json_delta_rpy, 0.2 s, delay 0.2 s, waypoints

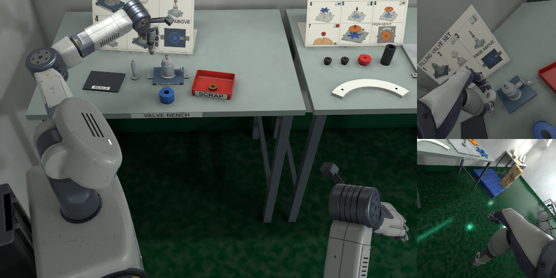R 607 -213 237, 0 0 -100, 100 0 0, 96, tips 15 -12 123, 21 106 124, 4 106 125, -13 107 122, -28 104 102. L 391 748 149, 0 -1 -100, -44 -90 1, 27, tips 15 -26 124, 24 -68 125, 6 -69 125, -10 -42 56, -22 -42 51. Base. Camera 117 -511 1046, 25 63 -74, 93 -36 0

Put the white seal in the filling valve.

{"right": {"position": {"x": 0.3, "y": -0.1, "z": -0.4}}, "left": {"position": {"x": 47.9, "y": -3.7, "z": -26.0}, "rotation": {"roll": 0.6, "pitch": -0.2, "yaw": -3.8}, "grip": 0.13, "thumb": {"thumb_x": 2.0, "thumb_y": -15.1, "thumb_z": -4.0}, "index": {"index_x": -1.0, "index_y": 7.0, "index_z": -1.0}, "middle": {"middle_x": -1.0, "middle_y": 6.0, "middle_z": -2.0}, "ring": {"ring_x": 0.5, "ring_y": 1.1, "ring_z": 0.9}, "little": {"little_x": 0.3, "little_y": -0.2, "little_z": 0.2}}, "base": {"forward": 0.0, "left": 0.1, "turn_left": 0.0}}
